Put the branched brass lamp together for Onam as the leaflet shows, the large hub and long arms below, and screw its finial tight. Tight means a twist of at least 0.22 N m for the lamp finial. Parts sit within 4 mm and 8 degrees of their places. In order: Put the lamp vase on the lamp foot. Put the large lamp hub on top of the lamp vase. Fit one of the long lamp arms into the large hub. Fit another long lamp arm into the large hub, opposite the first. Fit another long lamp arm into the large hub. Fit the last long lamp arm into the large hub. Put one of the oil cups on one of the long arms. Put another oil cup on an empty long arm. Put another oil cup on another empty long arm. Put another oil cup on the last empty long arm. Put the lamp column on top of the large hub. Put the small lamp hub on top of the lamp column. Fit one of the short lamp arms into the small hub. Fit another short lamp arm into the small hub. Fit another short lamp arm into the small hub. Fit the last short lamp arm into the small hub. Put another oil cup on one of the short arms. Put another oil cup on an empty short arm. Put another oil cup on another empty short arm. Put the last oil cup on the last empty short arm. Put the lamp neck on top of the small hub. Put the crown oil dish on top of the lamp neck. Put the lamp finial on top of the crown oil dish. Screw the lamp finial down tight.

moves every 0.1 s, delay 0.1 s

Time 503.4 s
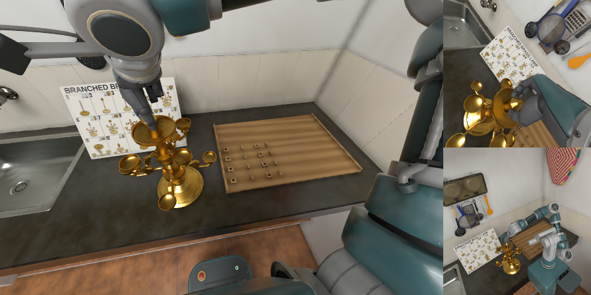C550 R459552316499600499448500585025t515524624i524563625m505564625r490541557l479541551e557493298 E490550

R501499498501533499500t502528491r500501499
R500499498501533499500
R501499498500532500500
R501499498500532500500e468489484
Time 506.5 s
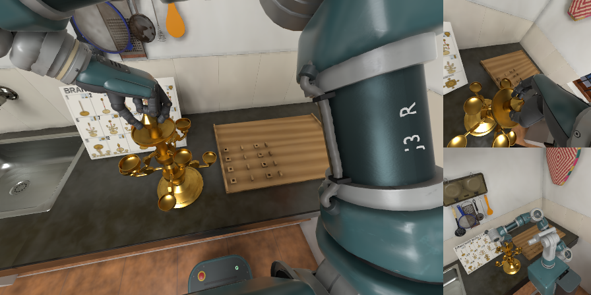C550 R459552315499600500584501554029t511522624i525564625m507568626r490543556l478542551e519493296 E490550

R499500498500473500500t501495500i500508499m500506499r500499502l500499502e516490494
R499500498500461500500t502496500i500510499m499508499r500498504
R499500498500452500500t503498501i499508500m499505500r500497505l500498505e537500507
R500500499500448500500r500499506l500499503
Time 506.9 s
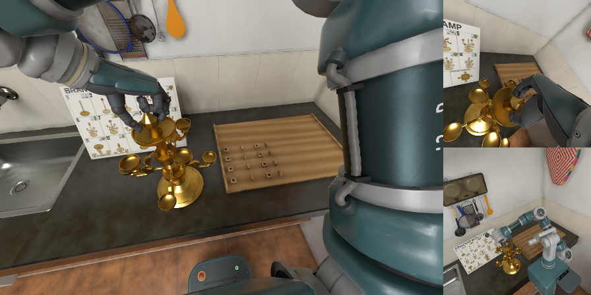C550 R459552315499600499552501586041t513518624i525574625m507575625r490541558l478541553e530491297 E490550

R500500499500447500500t502501500i499500500r500499503
R499500498500447500500t501501500i499499500r500500502l501500502
R499499498500447500500r500500502
R499499498500447501500r500500502
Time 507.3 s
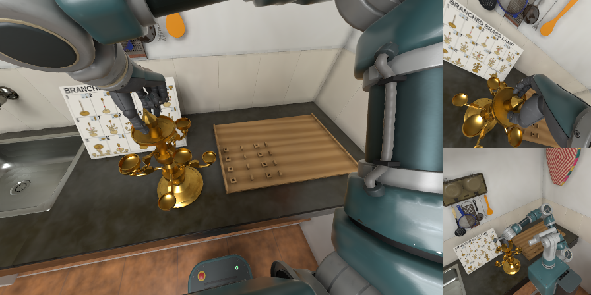C550 R459552315500600499480501598042t515518624i524575625m506575626r490540563l478540556e548499305 E490550

R500500498500447501500r500500502l500500502
R500501498500447500500r500500502
R499500498499447500500
R498500498499447500500l500500501e513542518
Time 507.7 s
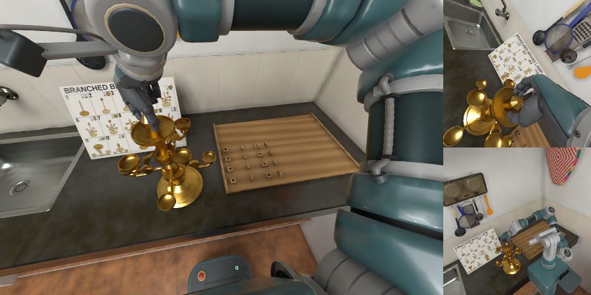C550 R459552315500600500425500566041t515518624i524575625m506575626r490540565l479539558e559511311 E490550

R499500499499449500500
R499500499500459501500
R499500499500471501500
R499500498500485500500
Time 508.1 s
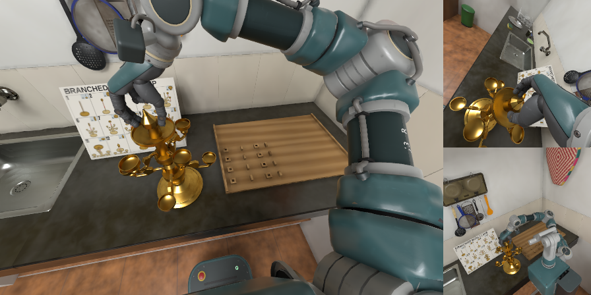C550 R459552315499600499400499499041t515518624i524575625m506575626r490540566l478539559e561529318 E490550

R499500498
hold
hold
Rt500504500i500497500m500496499
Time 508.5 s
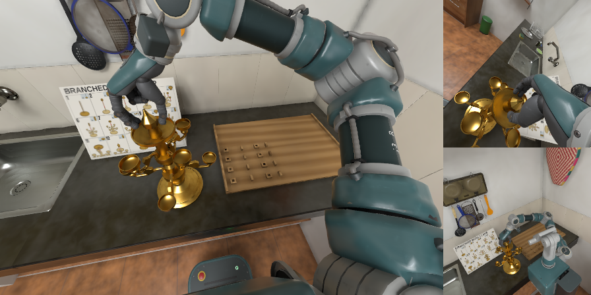C550 R459552315500600499400499490041t515518624i524575625m506575626r490540566l478539559e560530319 E490550

R499500499500501500500t500505500i500496500m500494499
R499500498500503500500t500505500i500496500
R499500498500505500500t500505500i500496500m500495500
R499500498500508500500t501500500i500496500m500496500
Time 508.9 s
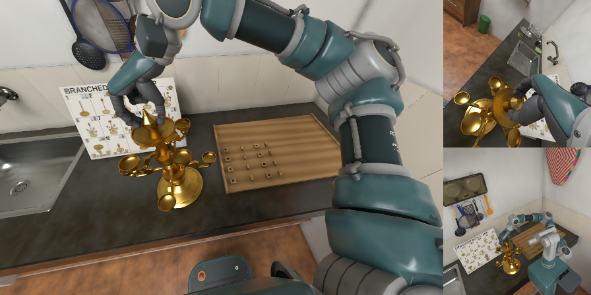C550 R459552315500600499400499493032t515523625i524571625m506570625r490540566l478539559e560529319 E490550

R499499499500513500500t500499499i500496500m500496500
R499499499501521500500t501499500i500496500m500501500e508482491
R499500499501528500500i500496500m500501500
R499500498500532500500t500501500i500501500m500499500
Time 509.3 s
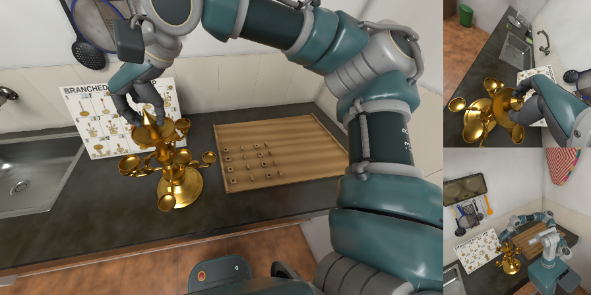C550 R459552315500600499402500521031t515522624i524566625m506569625r490540566l478539559e563522315 E490550

R499500499500532500500t501510498i499496499m500494499r500500499l501500499
R499500500500532500500t501515496i499494498m500492497r500500497l501500497
R499500500500532499500t501515496i499493498m500492497e490472488
R499499499500533499500t503517496i499492498m500491497r500500497
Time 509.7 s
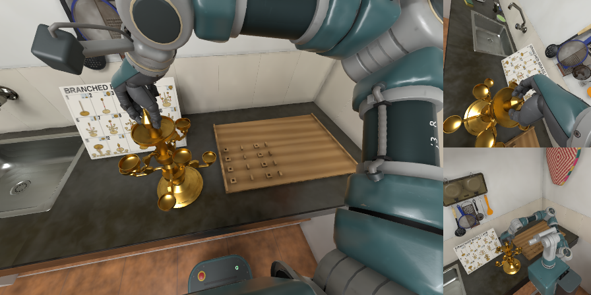C550 R459552315499600499418500557027t513524624i524565625m506567625r490540564l479539558e562515313 E490550

R499499500501533500500t505520495i498491497m499489496r500500497l500500498
R500499499501533500500t508523494i498490497m499488496l500500498
R500499499500533500500t510526492i497489496m499487495r500500497l500501498
R499499499500533500500t512529490i497486495m499486494r500500497l501501498
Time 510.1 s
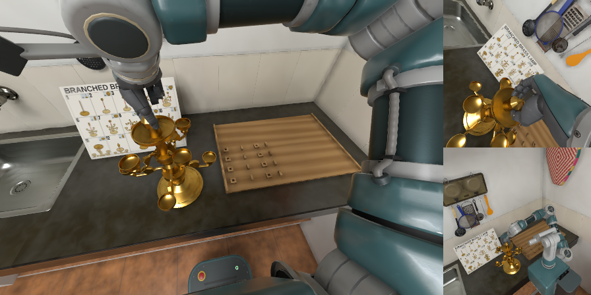C550 R459552315500600499451500587025t509526623i525565625m506566625r490540561l479540555e555505308 E490550

R499499498500531499500t513528490l500501498e473479487
R499499498500524499500t515528490r500501497l500501498
R499499499500517500500t516528490l500501498
R500500499500499500500
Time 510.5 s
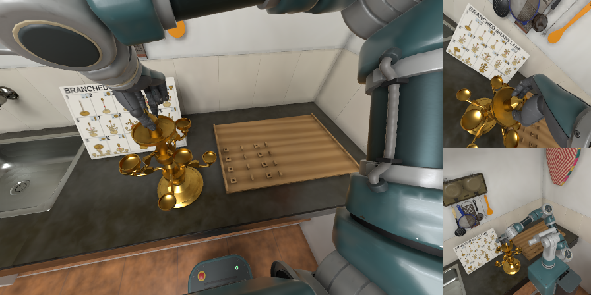C550 R459552315500600499488501599024t507526623i525565624m506566625r490541557l479541552e545496303 E490550

Rt518528490r499501499l500501499
hold
hold
Rt517529489i496485495r500502499
Rt513526492i497486496m500488495r500501499
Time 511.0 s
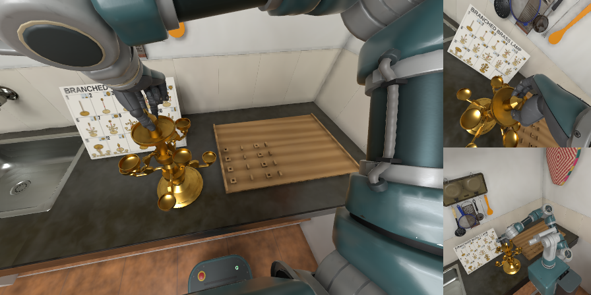C550 R459552315500600499482501598024t509526623i524565625m506565625r490543556l478542551e546498304 E490550

Rt508512497i498494498m500495498
Rt500499500i501500500m500501500r500499500
R499500498500502501500i500501500
R499499498t501499500i500502500m500502500
Rt501499500i500502500m500502500
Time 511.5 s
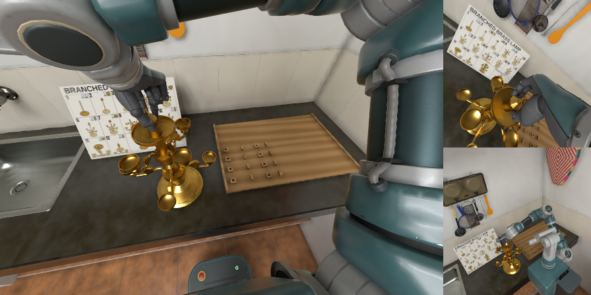C550 R459552315499600499483501599028t508524623i525567625m506567625r490542556l478542551e546498304 E490550

R499498498500500501500t501497500i500504500m500504500
R499494498500500500500t504490500i499510500m500509500r500499502l501498503
R499488499500500499500t505487500i499515500m500514500r500499506l500499503
R499474498501496498500t504484501i499518501m500517501r500499505l500499504
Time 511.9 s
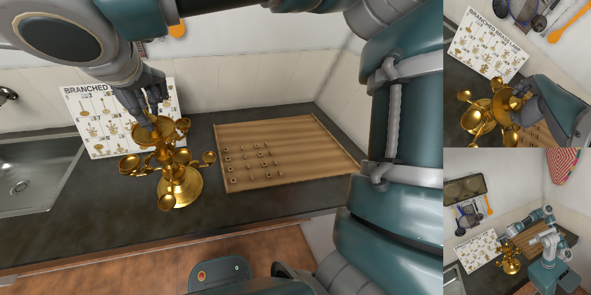C550 R459550315499600499483501599046t512516624i524577625m506577625r490541558l479541553e546497303 E490550

R501459498501490499500l500499502
R507446495500481500500t501493500i500506500r500500502l501497504e522496492
R514441492500473500500t501498500r500500502l501499504e530500494
R526447485500467500500r500500502l501499503e540508497
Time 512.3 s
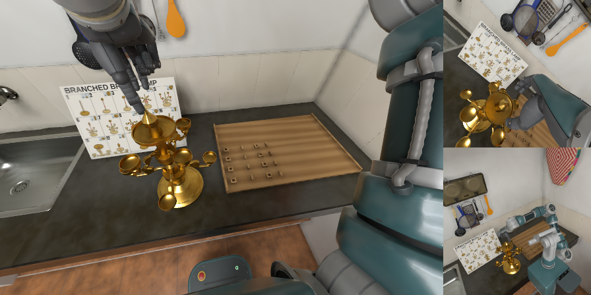C550 R462530314500600499460501592069t514505624i524589625m506588626r490540563l479539558e554495300 E490550

R539460480500465500500r500500502
R547480476500466500500r500500502l500500501
R549496475500468500500m501501499r500500502
R543510477499472500500
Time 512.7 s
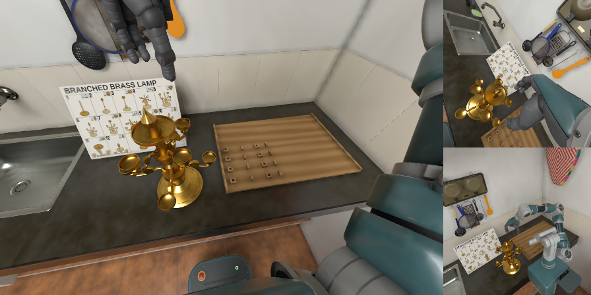C550 R479519305499600500423499563069t514504624i524589625m506589626r490540565l479539559e574505301 E490550

R535516480499477499500
R525520485499482499500
R516521489499486499500e523523498
R509518493499490500500
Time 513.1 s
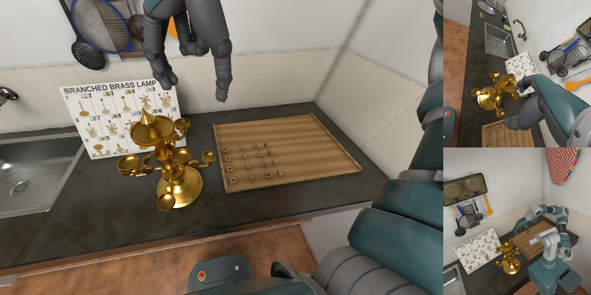C550 R491526300499600499408499540070t514504624i524589625m507589625r490540566l479539559e586516300 E490550

R504514496500494499500
R500508498500497500500
R498505499
hold
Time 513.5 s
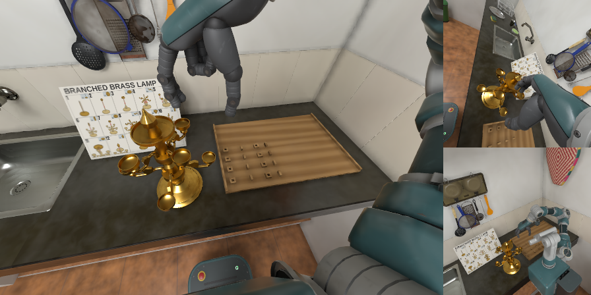C550 R492530299499600499406499535070t514504624i524589625m507589625r490540566l479539559e588519301 E490550

hold
hold
hold
hold
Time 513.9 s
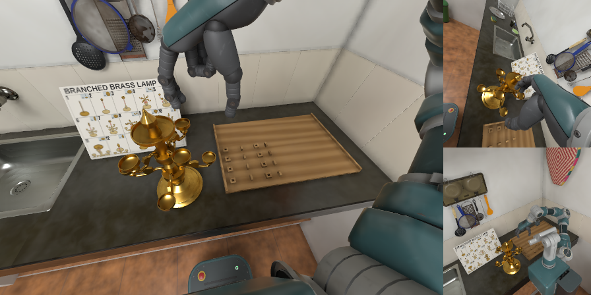C550 R492531299499600499406499535070t514504624i524589625m507589625r490540566l479539559e588520301 E490550

hold
hold
hold
hold
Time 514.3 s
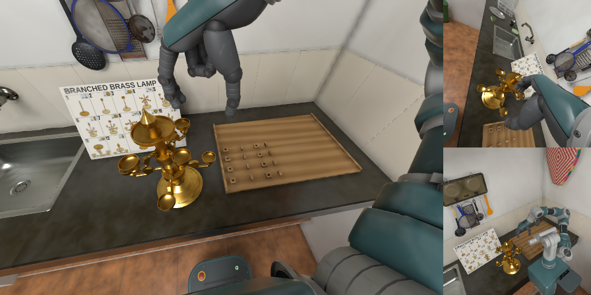C550 R492531299499600498406499535070t514504624i524589625m507589625r490540566l479539559e588520301 E490550

done
